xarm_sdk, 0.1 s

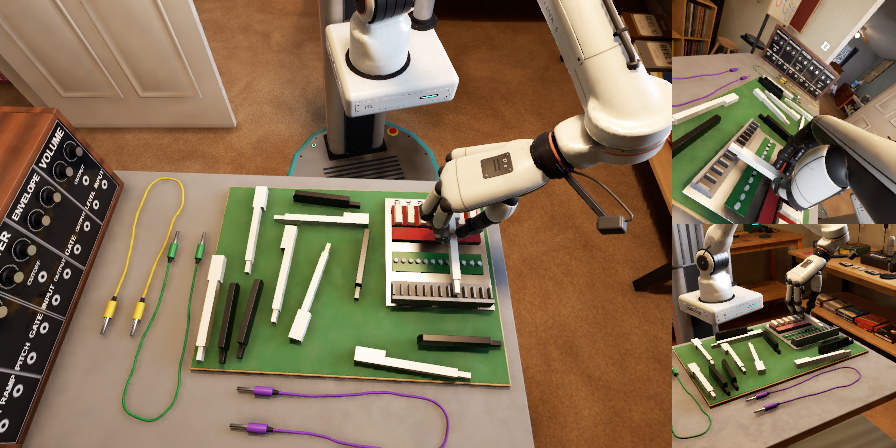R 625 -13 943, -2 -4 -100, -24 -97 5, 8, tips 21 52 176, 33 81 178, 9 81 177, -14 60 80, -31 59 73. Camera 894 -259 1545, -47 7 -88, 20 98 -3
arm.set_servo_cartesian([625.0, -12.5, 943.3, 177.3, 0.2, -14.0])
arm.set_gripper_position(48)
arm.move_thumb(20.8, 51.5, 175.9)
arm.move_index(33.1, 80.6, 178.0)
arm.move_middle(8.6, 80.6, 177.3)
arm.move_ring(-14.0, 60.4, 79.7)
arm.move_little(-31.0, 59.2, 72.7)

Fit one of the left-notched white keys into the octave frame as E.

arm.set_servo_cartesian([625.0, -13.0, 933.4, 177.3, 0.3, -14.2])
arm.set_gripper_position(0)
arm.move_thumb(23.0, 64.8, 171.8)
arm.move_index(31.9, 73.9, 175.9)
arm.move_middle(8.2, 75.1, 174.9)
arm.move_ring(-14.2, 60.8, 79.5)
arm.move_little(-30.5, 59.2, 72.7)
